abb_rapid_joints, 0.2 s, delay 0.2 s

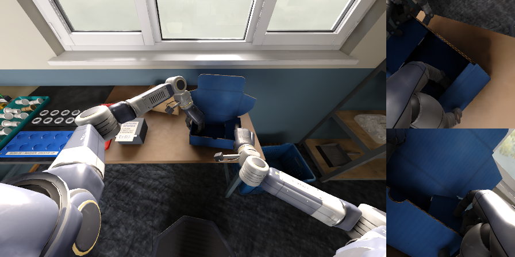R joints 55 52 -111 115 -18 -68 80, 506 -111 53, 50 2 -86, 86 4 51, 35, tips 15 14 113, 15 85 113, 6 44 69, -10 41 62, -22 40 56. L joints 24 75 -81 57 100 -80 -74, 547 91 34, 4 14 -99, 23 96 15, 15, tips 16 -33 123, 23 -65 125, 6 -62 123, -10 -41 61, -22 -40 55. Torso joints 497. Base. Head 10 50. Camera 107 14 574, 63 11 -77, 17 -99 0
T_ROB_R: MoveAbsJ [54.7,52.5,-111.1,115.5,-17.6,-67.6,79.5], vmax, fine, tool0;
T_ROB_R: g_MoveTo 35.1;
T_ROB_R: Set_thumb [14.7,14.4,113.3];
T_ROB_R: Set_index [15.2,84.7,112.5];
T_ROB_R: Set_middle [6.2,44.2,69.3];
T_ROB_R: Set_ring [-9.7,40.9,62.2];
T_ROB_R: Set_little [-21.7,39.8,56.4];
T_ROB_L: MoveAbsJ [23.8,74.7,-81.1,57.4,99.6,-80.0,-73.9], vmax, fine, tool0;
T_ROB_L: g_MoveTo 15.4;
T_ROB_L: Set_thumb [16.0,-33.2,122.6];
T_ROB_L: Set_index [23.1,-65.4,124.5];
T_ROB_L: Set_middle [6.4,-61.9,123.2];
T_ROB_L: Set_ring [-10.2,-40.9,60.8];
T_ROB_L: Set_little [-21.8,-40.1,55.5];
Set_torso [497.1];
Set_base [0.0,0.0,0.0];
Set_head [9.9,50.1];

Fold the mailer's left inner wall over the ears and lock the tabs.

T_ROB_R: MoveAbsJ [55.1,52.3,-111.5,114.7,-17.3,-67.2,79.9], vmax, fine, tool0;
T_ROB_R: g_MoveTo 20.3;
T_ROB_R: Set_thumb [15.2,15.9,113.2];
T_ROB_R: Set_index [15.3,76.5,112.8];
T_ROB_R: Set_middle [6.1,43.9,70.2];
T_ROB_R: Set_ring [-9.7,40.8,62.4];
T_ROB_R: Set_little [-21.2,39.8,55.6];
T_ROB_L: MoveAbsJ [23.4,74.6,-81.4,57.1,99.3,-79.9,-73.9], vmax, fine, tool0;
T_ROB_L: g_MoveTo 0.4;
T_ROB_L: Set_thumb [17.1,-51.5,117.0];
T_ROB_L: Set_index [22.0,-53.8,121.8];
T_ROB_L: Set_middle [6.3,-55.3,121.4];
T_ROB_L: Set_ring [-10.2,-41.9,59.8];
T_ROB_L: Set_little [-20.9,-40.0,54.3];
Set_base [0.1,0.1,0.0];
Set_head [9.8,50.1];
